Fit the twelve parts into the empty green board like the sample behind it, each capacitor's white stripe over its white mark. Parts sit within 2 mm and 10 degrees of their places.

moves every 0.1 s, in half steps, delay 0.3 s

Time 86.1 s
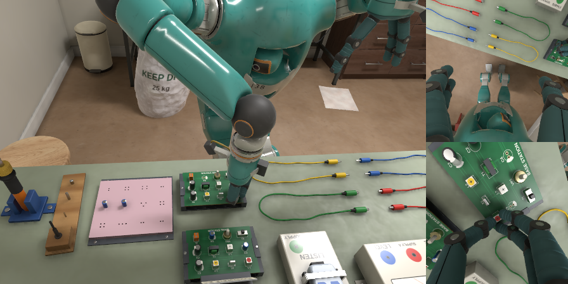C543 R521629348502599511541489591000t500490645i512511647m488505645e466540381 L582564385500600500407500463126t500575645i512426647m488426647e640519430

R500500500500498500500t500497500i500503500m500504500
Rt500497500i500503500m500505500
R500496500t500497500
R500490500i500500499m500502500
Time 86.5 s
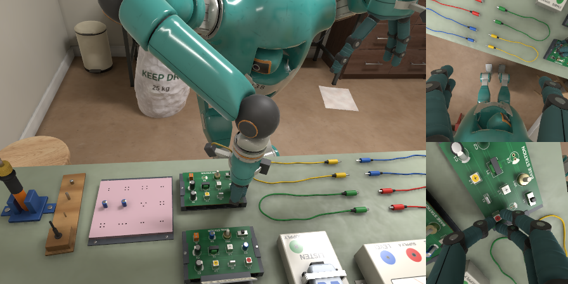C543 R521628348500599512531489595002t500489645i512512647m488505645e467540380 L582564385500600500407500463126t500575645i512426647m488426647e640519430

R498484501i500499500m500503501
R496480499500498500500t500499500m500503501
R482478497500492500500m500503501
R463478497499484498500m500503501
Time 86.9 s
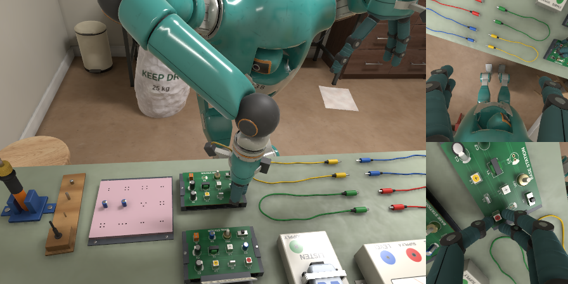C543 R521628348500599511530489595009t500486645i512515647m488509645e467539380 L582564384500600500407500463126t500575645i512426647m488426647e640519430

R437482494497470499500
R413488493497458499500
R400494491497452499500
R392498492497448499500
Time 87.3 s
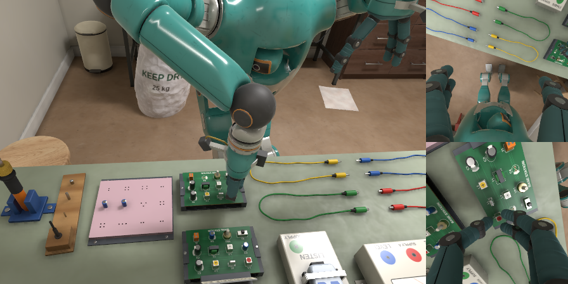C543 R519624348500599511526489596011t500485645i512514647m488512646e462538383 L582564384500600500407500463126t500575645i512426647m488426647e640519430

R390500492497448499500
R390500492498446501500
R392504492496446501500
R394508491496448501500
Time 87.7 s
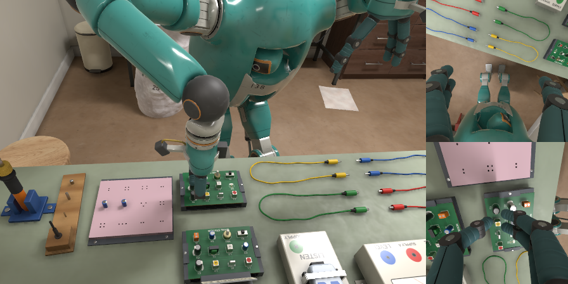C543 R497621346498600508490491599012t500485645i512514647m488514647e447541390 L582564384499600500407500463126t500575645i512426647m488426647e640519430

R407514493499454503500
R426520493501464502500
R452522495500476500500
R476522497498488501500
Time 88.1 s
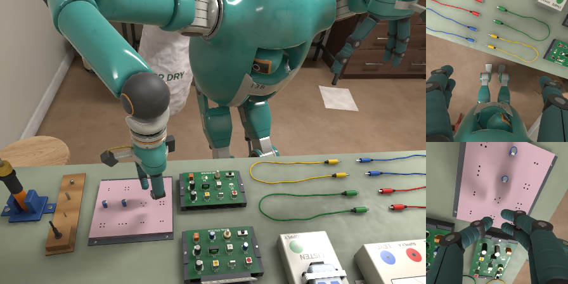C543 R473623345496600505452494588012t500485645i512514647m488514647e433546400 L582564385499600500407499463126t500575645i512426647m488426647e640519430

R491520499
R500518500
R502516499500500500500
R500512500
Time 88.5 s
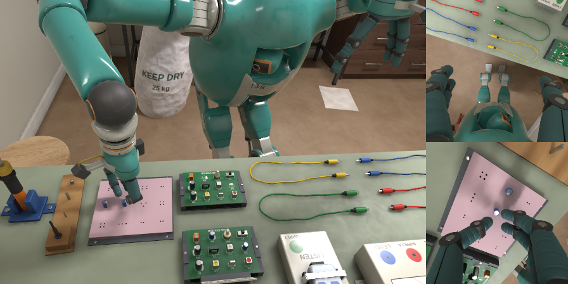C543 R462627344495600503437494577012t500485645i512514647m488514647e429549404 L582564384500600500407500463126t500575645i512426647m488426647e640519430

R500508500
hold
hold
hold
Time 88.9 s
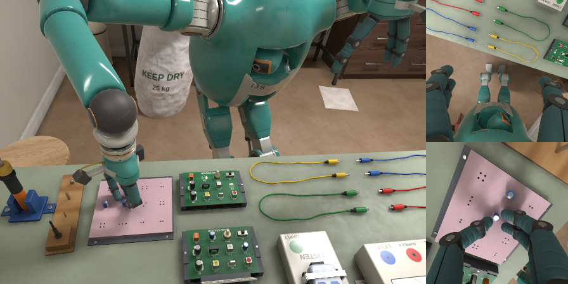C543 R462631344495600503436494577012t500485645i512514647m488514647e430549403 L582564384500600500407500463126t500575645i512426647m488426647e640519430

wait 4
Rt500504500i500494500m500495500
hold
Rt500504500i500494499m500495500
Rt500499500i500498499m500495500
Rt500499500m500495500
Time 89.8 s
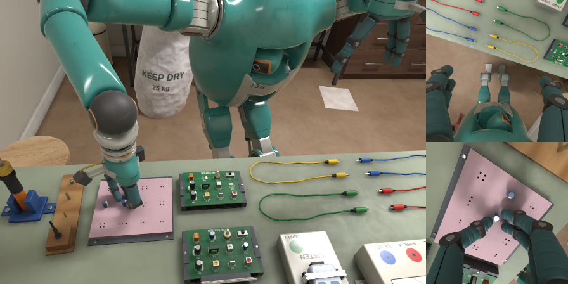C543 R462631344495600503436494577012t500485645i512514647m488514647e430549403 L582564385500600500407500463126t500575645i512426647m488426647e640519430

Rt500503499i500497499m500499499
Rt500507497i500495498m500498498
hold
R500496500t500505498
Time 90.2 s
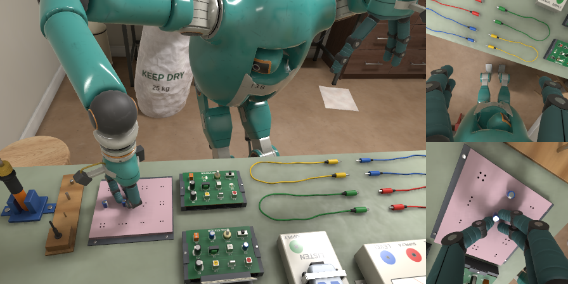C543 R462631344495600503436494577004t500487646i512510647m488507647e430549403 L582564385500600500407500463126t500575645i512426647m488426647e640519430

R500490500i500494498
R500480500
R500472500
R509466503
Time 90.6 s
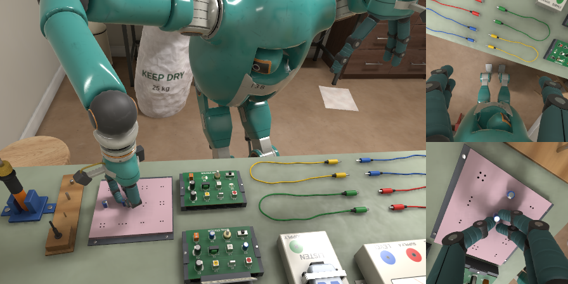C543 R462631344495600503436494577001t500489644i512510647m488505645e430549403 L582564384500600500407500463126t500575645i512426647m488426647e640519430

R523466511501502502500
R545470521501504502500
R569478530503506501500
R588486536503508501500
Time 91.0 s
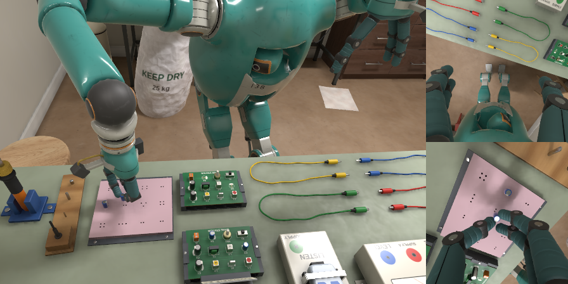C543 R462625344495600503436494577001t500489645i512510647m488505645e429549404 L582564385500600500407500463126t500575645i512426647m488426647e640519430

R594496542501510504500
R597502544501510504500e541478465
R599506545503510501500e548482461
R592510541503510501500
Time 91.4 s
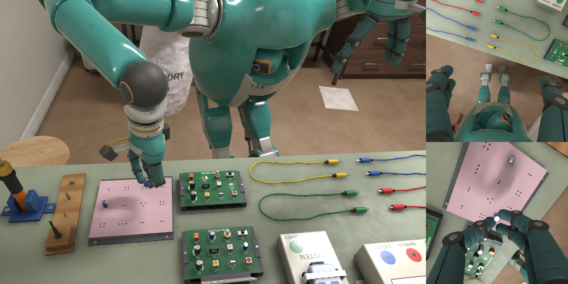C543 R476620350494600505440492579001t500489645i512510647m488505645e432547401 L582564385500600500407500463126t500575645i512426647m488426647e640519430

R577512533501508502500
R554514524502506499500
R530516515502504499500
R513516506
